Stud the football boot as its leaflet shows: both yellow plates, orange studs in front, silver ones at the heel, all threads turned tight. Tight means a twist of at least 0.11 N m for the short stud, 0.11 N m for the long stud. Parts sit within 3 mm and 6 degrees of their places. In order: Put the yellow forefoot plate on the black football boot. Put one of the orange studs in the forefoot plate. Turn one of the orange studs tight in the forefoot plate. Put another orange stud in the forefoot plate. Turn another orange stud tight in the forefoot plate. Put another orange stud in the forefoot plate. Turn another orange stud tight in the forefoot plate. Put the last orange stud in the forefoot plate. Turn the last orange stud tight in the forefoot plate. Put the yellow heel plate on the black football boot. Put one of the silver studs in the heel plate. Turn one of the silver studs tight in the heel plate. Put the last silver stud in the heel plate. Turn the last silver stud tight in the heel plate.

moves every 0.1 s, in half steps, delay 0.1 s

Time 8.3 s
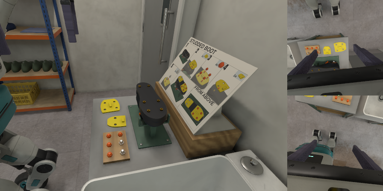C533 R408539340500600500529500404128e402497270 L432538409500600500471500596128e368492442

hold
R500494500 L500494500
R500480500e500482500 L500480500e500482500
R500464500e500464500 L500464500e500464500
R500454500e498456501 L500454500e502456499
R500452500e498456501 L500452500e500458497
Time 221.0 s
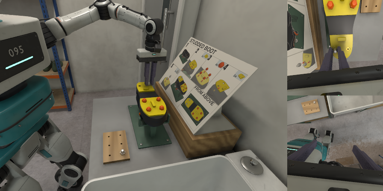C533 R426524298500600500489500401128e390491242 L511592420500600500404500471017e451514465

L500500500500614500500
L500500500500614500500e501508504
L500500500500614500500
L500500500500614500500
L500500500498616501500e501510504
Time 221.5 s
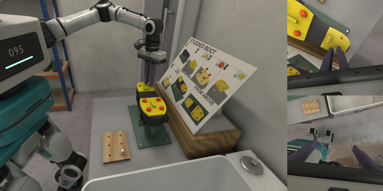C533 R426524298500600500489500401128e390491242 L511592420500600500430500571017e452517466

L500500500498616501500
L500500500500614500500
L500500500499614498500e500506503
L500500500499614498500
L500500500500614500500
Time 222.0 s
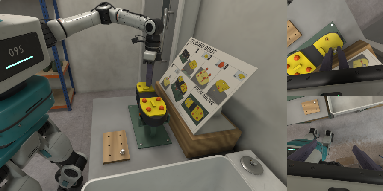C533 R426524298500600500489500401128e390491242 L511592420500600499533501595017e452520467

L500500500500616500500e503508500
L500500500500616500500
L500500500499614498500
L500500500499614498500e500506503
L500500500500614500500
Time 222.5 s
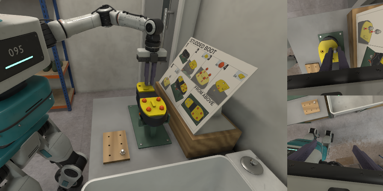C533 R426524298500600500489500401128e390491242 L511592420500600499599500513017e452523468

L500500500502614499500
L500500500499616498500e501506502
L500500500500616500500
L500500500500614500500
L500500500500608500500e500502500
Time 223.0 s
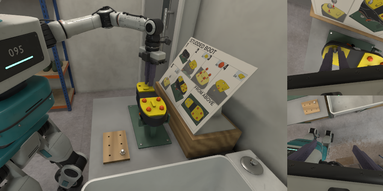C533 R426524298500600500489500401128e390491242 L511592420500600500556500417017e453524468

L500500500499568498500
hold
L500500500500506500500
hold
hold
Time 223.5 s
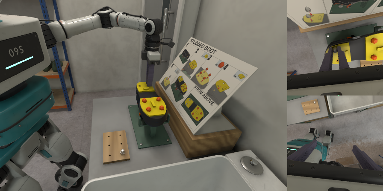C533 R426524298500600500489500401128e390491242 L511592420500600500519500402017e453525468

hold
hold
hold
hold
hold
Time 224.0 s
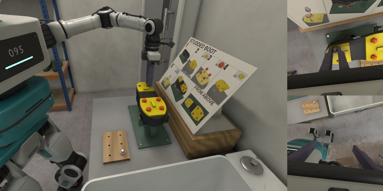C533 R426524298500600500489500401128e390491242 L511592420500600500519500402017e453525468

hold
hold
L500502500500522500500
L500502500500540500500
L500500500500530500500
hold
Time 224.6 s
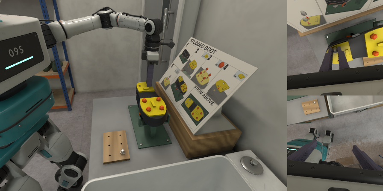C533 R426524298500600500489500401128e390491242 L511592420500600500504500400018e453525468

L500500500500504500500
hold
hold
hold
hold
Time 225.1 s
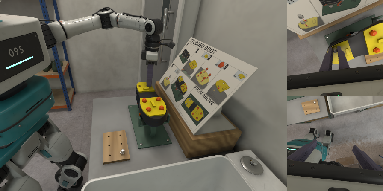C533 R426524298500600500489500401128e390491242 L511592420500600500499500400017e453526468

hold
L500500500500500500510
L500500500498500501507
hold
hold
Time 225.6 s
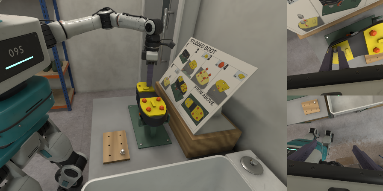C533 R426524298500600500489500401128e390491242 L511592420500600500500500400023e453526468

L500498500
L499478496
L497454490502500499508
L488450467502492499500
L479458436500482500500e512468472
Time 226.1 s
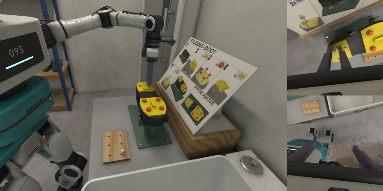C533 R426524298500600500489500401128e390491242 L511587419500600500499500400024e453524467

L472468412501466502500
L467476398501448502500
L463486394498430501500
L465494392497414500500e523476442
L465504392500404500500e519470434
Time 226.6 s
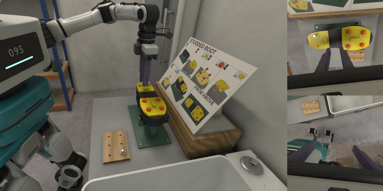C533 R426524298500600500489500401128e390491242 L503579395500600500539500408032e458517456

L465512392500398500500e519474427
L464526395498396501500e518482426
L467536398498396501500e517490424
L470550406498396501500e516498422
L472564412498398501500e513506425
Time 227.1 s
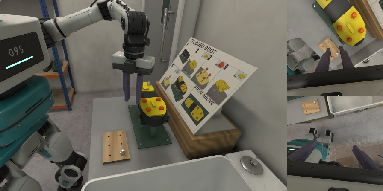C533 R426524298500600500489500401128e390491242 L493584366500600500598500480032e464511435

L475580427500408500500e512516430
L481592442499420498500e513528442
L488600459499436498500e512536455
L493600476497454500500e513542466
L497582490497474500500e510538480
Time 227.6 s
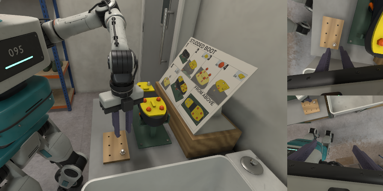C533 R426524298500600500489500401128e390491242 L486607347500600501582500558032e467516416

L498560497498488501500
L500532500
hold
hold
L500500500
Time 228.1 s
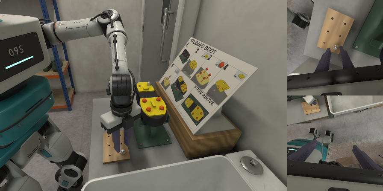C533 R426524298500600500489500401128e390491242 L486621346499600500573501568032e469523413

hold
hold
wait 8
L503516500500498497500
L504532502
L501532502
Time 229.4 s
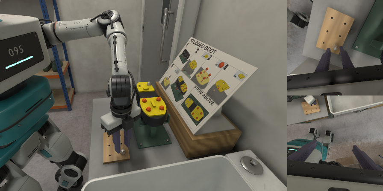C533 R426524298500600500489500401128e390491242 L486623346500600500573500568032e469524412

L501524502
L500518500
L500514497
L500508500
hold
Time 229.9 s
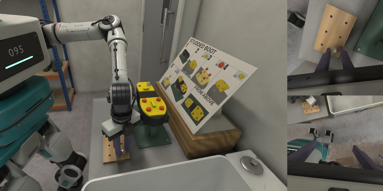C533 R426524298500600500489500401128e390491242 L486629346501600500573500568032e469528411

hold
L500500500500500500468
hold
hold
hold
hold
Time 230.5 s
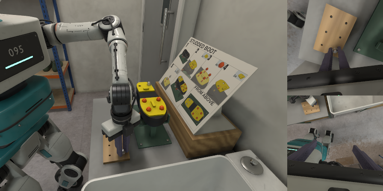C533 R426524298500600500489500401128e390491242 L486629346501600500573500568017e469528411

hold
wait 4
L500480500
L501454502500498500500e495468506
L502424506500494500500e490450514
L502404513500488500500e487444524
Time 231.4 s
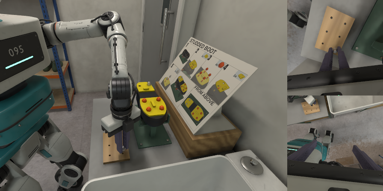C533 R426524298500600500489500401128e390491242 L487622346501600500572500569017e469525412

L503392528501464502500e482438537
L506388543500438503500e477434546
L510394559500414503500e469432557
L512404575501396502500e464436563
L516420592501390502500e461444570
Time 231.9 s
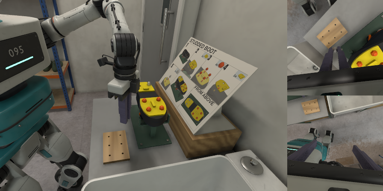C533 R426524298500600500489500401128e390491242 L489592358501600499524501597017e463507424

L518438605501388502500e458452575
L519454612501388502500e456466576
L519466616500388500500e462492584
L522480620500388500500e470518593
L523492621501390502500e475534589
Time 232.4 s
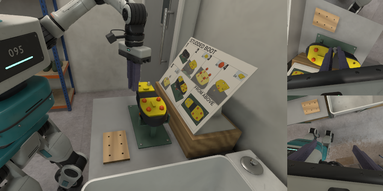C533 R426524298500600500489500401128e390491242 L494578388501600499425501567017e451496446

L522506620501402502500e475538579
L520516611501420502500e476540569
L515524583502448499500e483534549
L510526552502474499500e492528530
L505516524503490500500e498516514
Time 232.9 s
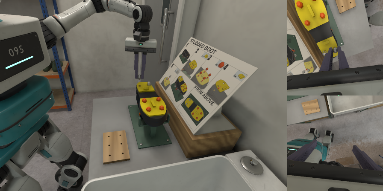C533 R426524298500600500489500401128e390491242 L499581416500600499400500499017e445506468

L503506508
hold
hold
hold
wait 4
L500516497500494500500
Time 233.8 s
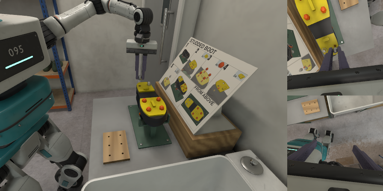C533 R426524298500600500489500401128e390491242 L499583418500600500400500497017e445509469

L501530494500490500500
L502532496
L502526499499498498500
L500520500
L500514500
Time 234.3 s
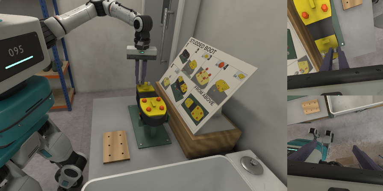C533 R426524298500600500489500401128e390491242 L500590417500600500400500492017e446511469

L500508500
hold
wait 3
L500502500500546500500
L500502500500594500500e502510503
L500502500500610500500
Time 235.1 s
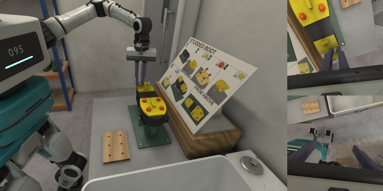C533 R426524298500600500489500401128e390491242 L499591417500600500400500506017e446512470

L502502499500612500500
L502502499500612500500e502512503
L502502499500610500500
L502504499500610500500e501506502
L502504499500612500500
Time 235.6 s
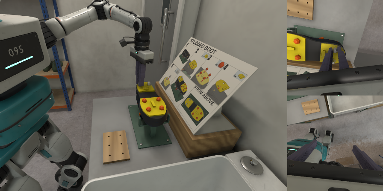C533 R426524298500600500489500401128e390491242 L499591417500600500457500590017e447516471

L502504499500612500500
L502504499499610498500
L502504499499610498500e500506503
L502504499500612500500
L502504499500612500500
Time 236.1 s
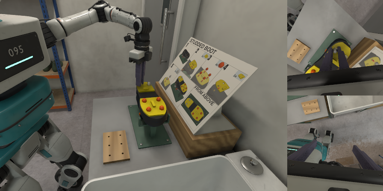C533 R426524298500600500489500401128e390491242 L499591418500600500557500582017e447518472

L500504497499610498500
L500504497499610498500e501506502
L500504497500612500500
L500504497500612500500
L500504497499612498500e501508502
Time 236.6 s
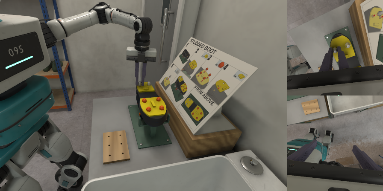C533 R426524298500600500489500401128e390491242 L500591418500600500599500489017e448521472

L500504497499612498500
L500504497500610500500
L500504497500610500500e501508502
L500504497500612500500
L499504498500612500500
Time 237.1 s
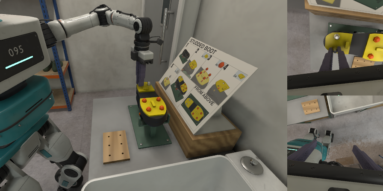C533 R426524298500600500489500401128e390491242 L500591418500600500539500408017e448523472

L499504498498604501510e498506504
L499504498498564501500
L499504498500522500500
hold
hold
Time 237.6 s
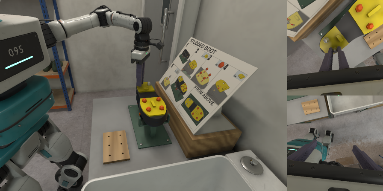C533 R426524298500600500489500401128e390491242 L500591417501600500469500405017e448524473

hold
L500496500500496500500
L501486502500486500500
L501478502500470500500
L500484500500438500500
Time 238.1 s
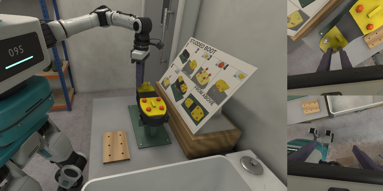C533 R426524298500600500489500401128e390491242 L500590417500600500474500404027e448524473

L499494498500408500500e497490500
L500498500498394501500
L500500500498392501500e499492498
L500502500500392500500
L500500500500392500500e499488496
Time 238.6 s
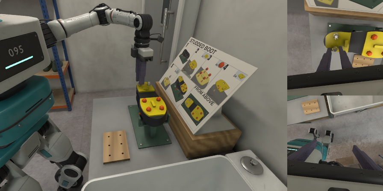C533 R426524298500600500489500401128e390491242 L500588418500600499554499416027e448522472

L500500500500392500500
L500500500500392500500
L500500500500392500500e500492497
L500500500500392500500
L500500500498392501500e499488496
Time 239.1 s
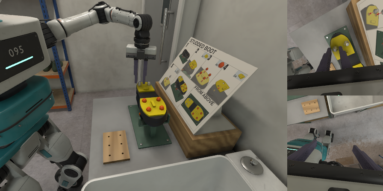C533 R426524298500600500489500401128e390491242 L500588417501600500600499504027e447519472

L500500500498392501500
L500500500500392500500
L500500500500394500500e499488496
L500500500498394501500
L500498500498392501500e498488497
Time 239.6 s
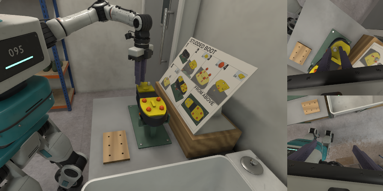C533 R426524298500600500489500401128e390491242 L500588417501600500547500588027e447517471

L500500500500392500500
L502500499500392500500e498486494
L500502500498392501500
L500500500498392501500
L500500500500392500500e498484494
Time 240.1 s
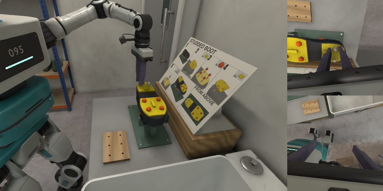C533 R426524298500600500489500401128e390491242 L500588417500600500447500585027e446513470

L500500500500392500500
L499498498500392500500
L500502500498398501500e501506502
L500510500500426500500
L498518501500456500473
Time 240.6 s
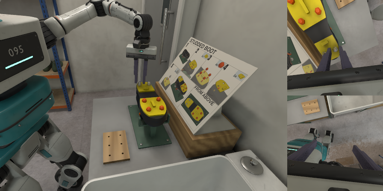C533 R426524298500600500489500401128e390491242 L500588417500600500400500499027e446511469

L500514500500480500500
hold
hold
hold
hold
hold
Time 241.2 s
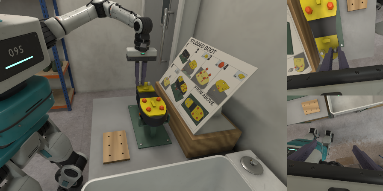C533 R426524298500600500489500401128e390491242 L500591417500600500402500479017e446512469

hold
L500500500500548500500
L500500500500598500500
L500500500500612500500e501510504
L500500500500612500500
L500500500500614500500
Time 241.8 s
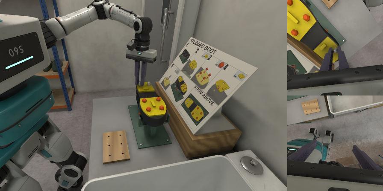C533 R426524298500600500489500401128e390491242 L499591417500600500411500546017e447514470

L502500499500614500500e501510504
L502500499500612500500
L502500499500612500500e501506502
L502500499499614498500
L502500499499614498500
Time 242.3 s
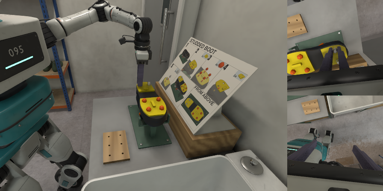C533 R426524298500600500489500401128e390491242 L499591418500600500500500600017e447517471

L502500499500614500500e501506502
L502500499500614500500
L502500499499612498500
L502500499499612498500e501508502
L500502497500614500500
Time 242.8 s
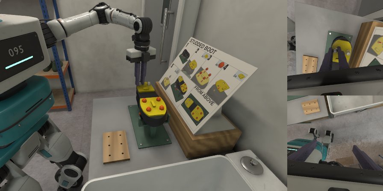C533 R426524298500600500489500401128e390491242 L499591418500600500589500546017e448521472

L500502497500614500500
L500502497499614498500e500506503
L500502497499614498500
L500502497500614500500
L500502497500612500500e501508502
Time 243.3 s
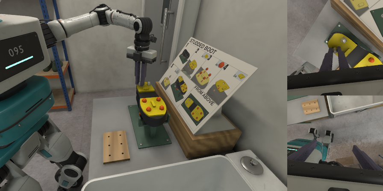C533 R426524298500600500489500401128e390491242 L500591418500600500581500442017e448522472

L499502498499612498500
L499502498500614500500
L499502498500614500500e502502499
L499502498498606501510
L499502498498564501500
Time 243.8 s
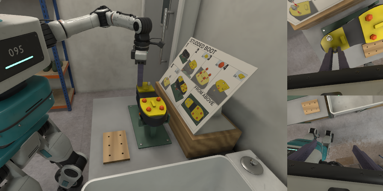C533 R426524298500600500489500401128e390491242 L500591417501600500487500401017e448524473

L499502498500522500500
hold
L500500500
hold
L500498500500496500500
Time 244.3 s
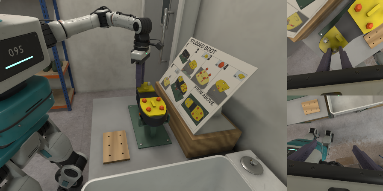C533 R426524298500600500489500401128e390491242 L500591417501600500468500405027e448525473

L500490500500486500500
L500482500500470500500
L500486500500436500500
L500494500498406501500e499490498
L500500500498396501500
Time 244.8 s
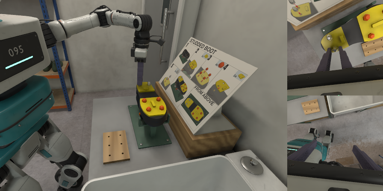C533 R426524298500600500489500401128e390491242 L499588417500600500505500400027e448524473

L500500500500394500500
L500500500500392500500e497492500
L500500500500392500500
L500500500501392502500e499486496
L500500500501392502500
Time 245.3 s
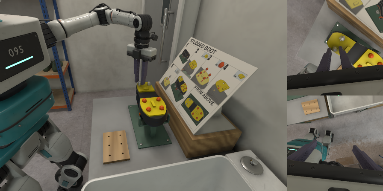C533 R426524298500600500489500401128e390491242 L499588417500600500588499453027e448522472

L500500500500392500500
L498502501498392501500e496492501
L500500500498392501500
L502498499500392500500
L500500500500392500500e499490498
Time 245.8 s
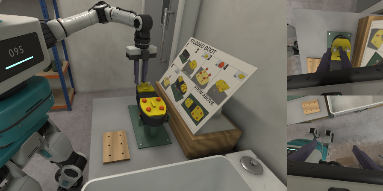C533 R426524298500600500489500401128e390491242 L500588417500600499585500553027e447519472

L500500500500394500500
L500500500500394500500
L500500500500392500500e498488497
L500500500500392500500
L500500500498392501500
